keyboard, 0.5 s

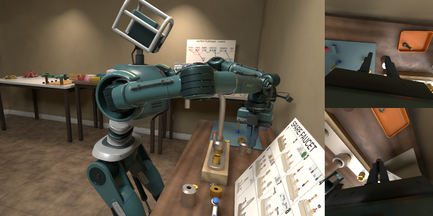R 332 318 745, 0 100 -1, 82 0 -58, 7. L 478 327 961, 2 100 -1, -44 0 -90, 36. Base. Camera 458, 1 26 97, 100 -3 0

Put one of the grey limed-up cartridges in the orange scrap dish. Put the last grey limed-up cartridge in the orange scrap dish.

R> d35 f5 w9 e20 x7 L> d20 r4 w120 q6
